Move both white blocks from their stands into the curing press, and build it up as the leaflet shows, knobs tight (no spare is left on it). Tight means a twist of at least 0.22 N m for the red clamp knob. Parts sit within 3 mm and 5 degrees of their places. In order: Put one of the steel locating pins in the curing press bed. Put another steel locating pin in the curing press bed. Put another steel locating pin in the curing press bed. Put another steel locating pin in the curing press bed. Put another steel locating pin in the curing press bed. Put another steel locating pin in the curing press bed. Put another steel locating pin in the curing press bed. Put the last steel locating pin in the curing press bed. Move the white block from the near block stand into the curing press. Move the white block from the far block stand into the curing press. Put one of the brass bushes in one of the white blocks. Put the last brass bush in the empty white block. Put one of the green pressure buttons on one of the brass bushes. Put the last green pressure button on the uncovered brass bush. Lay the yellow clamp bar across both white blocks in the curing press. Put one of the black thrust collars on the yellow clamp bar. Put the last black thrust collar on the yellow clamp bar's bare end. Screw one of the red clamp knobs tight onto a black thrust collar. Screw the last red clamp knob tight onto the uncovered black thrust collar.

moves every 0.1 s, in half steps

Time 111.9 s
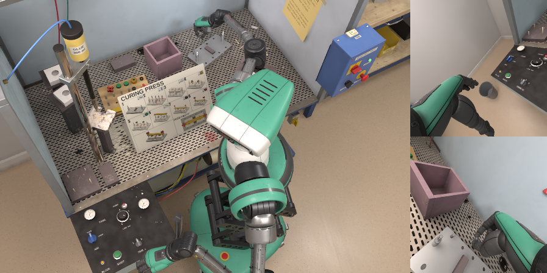C559 R504912644495600502414495551000t515536624i516556626m507544565r490542557l478541553e564845558 L470876342499600500598501518096t515512623i521394624m504394625r487393622l472396602e557880320

R510576510t502511497i502488496l500501498
R504556505500502500500t502512496i502488495m500500498r499501499
R501544502
R501528502
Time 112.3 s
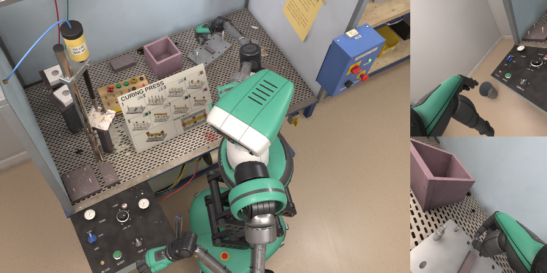C559 R505923645495600502415495552000t515537624i516556625m507545563r490543556l478542551e559853559 L470876342499600500598501518096t515512623i521394624m504394625r487393622l472396602e557880320

R503516500t501508497i501492497r500500499
Rt501505499i501495499m500500501r500499500
Rr500499501l501499501
Rm500500502r500499502l501499502
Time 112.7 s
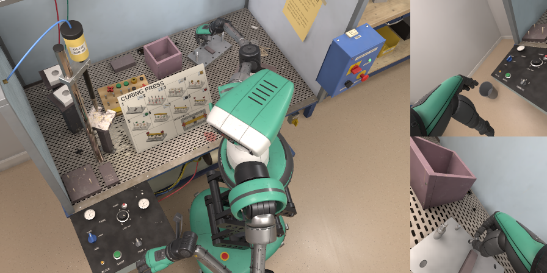C559 R505925645495600502415494552000t515536624i516557626m507545563r490542556l478542551e559854559 L470876342499600500598501518096t515512623i521394624m504394625r487393622l472396602e557880320

hold
hold
R497504500
R496510498500500503500
R497512500
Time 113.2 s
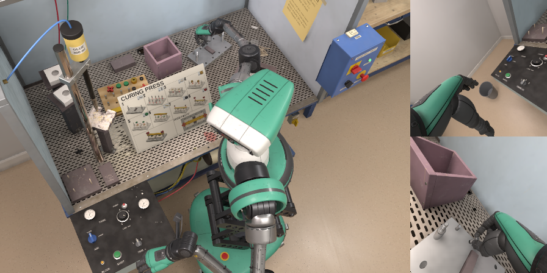C559 R505925645494600502415494552000t515536624i516557626m507545565r490542558l479541553e558855559 L470876342499600500598501518096t515512623i521394624m504394625r487393622l472396602e557880320

R500510503m500499501
R500506503
R500506500
hold
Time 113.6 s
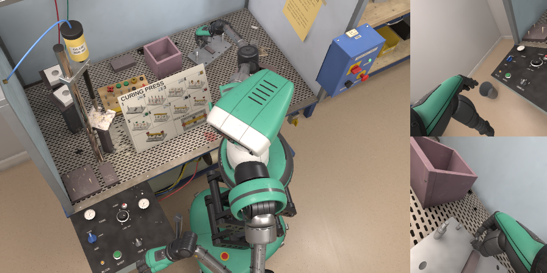C559 R505927645494600502415494552000t515536624i516557626m507544566r490542558l479541553e557856559 L470876342499600500598501518096t515512623i521394624m504394625r487393622l472396602e557880320

hold
hold
R500504500
R500510500
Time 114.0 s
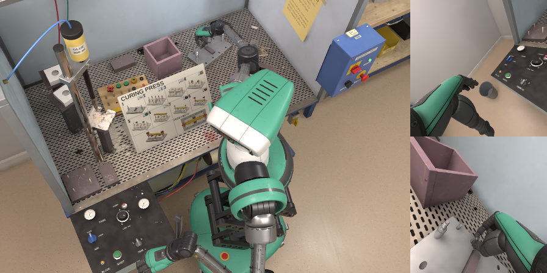C559 R505928645494600502415494552000t515536624i516557626m507544566r490542558l479541553e557857559 L470876342499600500598501518096t515512623i521394624m504394625r487393622l472396602e557880320

R497514500
R497512500t501504499i500496499
R500506500t500501500i500499500
Rt500499500i500501500
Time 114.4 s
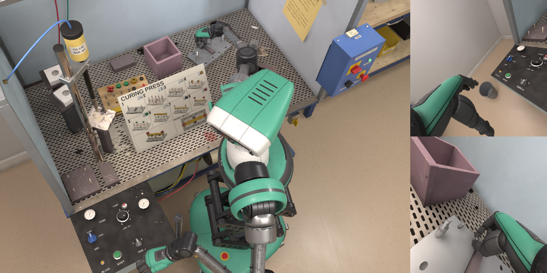C559 R505930645494600502415493552000t515536625i516557626m507544566r490542558l479541553e556858559 L470876342499600500598501518096t515512623i521394624m504394625r487393622l472396602e557880320

R500502500t500499500i500501500
Rt500498500i500502500
Rt500498500i500503500
Rt500495500i499506500m500500501r500500501l500500501
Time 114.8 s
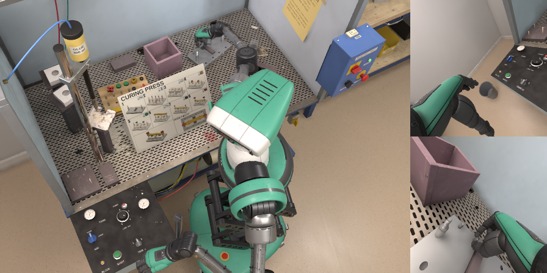C559 R505930645494600502415494552003t515533625i516559626m507544566r490542558l479541553e556858559 L470876342499600500598501518096t515512623i521394624m504394625r487393622l472396602e557880320

Rm500501503r500498503l500498503
Rm499501504r500497504
Rt500499500m499501504r500498504l501499503
Ri500500499r500500502l501499502
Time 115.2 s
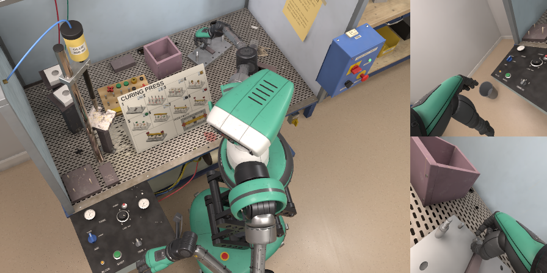C559 R505930645494600502415493552010t515529625i515564626m506545570r490539562l478539556e556858559 L470876342499600500598501518096t515512623i521394624m504394625r487393622l472396602e557880320

Rm500500502r500500502l500500502
R500498500m500500502r500500502l500500502
R500488500
R500476500i500501500r500501501l501500502
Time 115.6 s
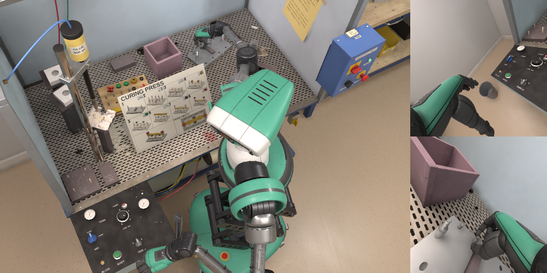C559 R505929645494600502415493552010t515529625i515564625m506545572r490539565l479539559e556858559 L470876342499600500598501518096t515512623i521394624m504394625r487393622l472396602e557880320

R497460503m500499501r500501501e511470501
R490444503l500500501
R473422499500496500500m500499501
R461408490500494500500
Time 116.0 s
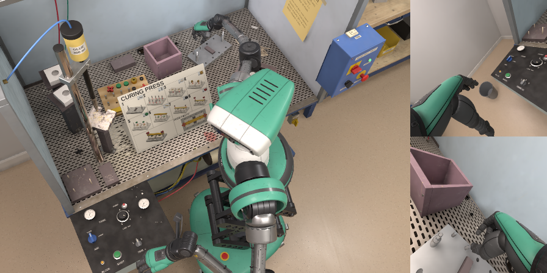C559 R501916645494600502414493551010t515529625i516564625m506544574r490540566l478539560e559851559 L470876342499600500598501518096t515512623i521394624m504394625r487393622l472396602e557879320

R443406474500490500500m500500501
R432416460500486500500
R420432446500484500500
R414448438500482500500
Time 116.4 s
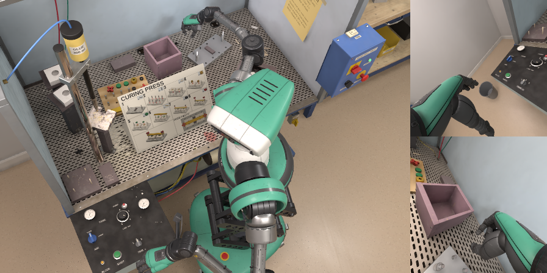C559 R487900636494600502410494542010t515529625i516564625m506544574r490540566l478539560e561841560 L470876342499600500598501518096t515512623i521394624m504394625r487393622l472396602e557879320

R409464429500480500500
R408474425498480501500
R409484422498480501500
R409492422500480500500
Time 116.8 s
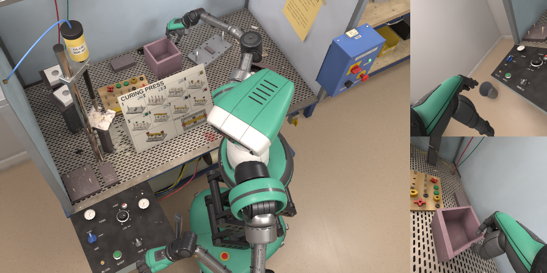C559 R469896621494600501405494529010t515529625i516564625m506544574r490540566l478539560e558837560 L470876342499600500598501518096t515512623i521394624m504394625r487393622l472396602e557879320

R410500421500478500500
R410504421500478500500
R412508420500480500500
R413512418500480500500
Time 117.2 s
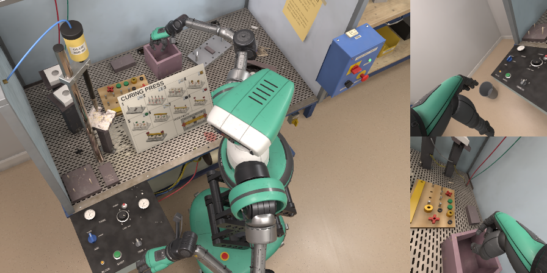C559 R453897607494600501402494517010t515529625i516564625m506544574r490540566l478539560e551836562 L470876342499600500598501518096t515512623i521394624m504394625r487393622l472396602e557879320

R413516418500480500500
R413520418500480500500
R415524420500480500500
R416526419498480501500
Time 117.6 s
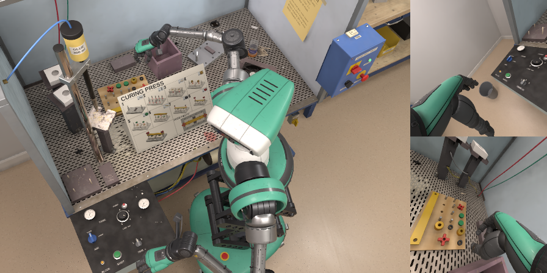C559 R434901588495600500400495501010t515529625i516564625m506544574r490540566l478539560e540837563 L470876342499600500598501518096t515512623i521394624m504394625r487393622l472396602e557879320

R417528420498480501500
R417532420500480500500
R419536419500480500500
R419538419501480502500
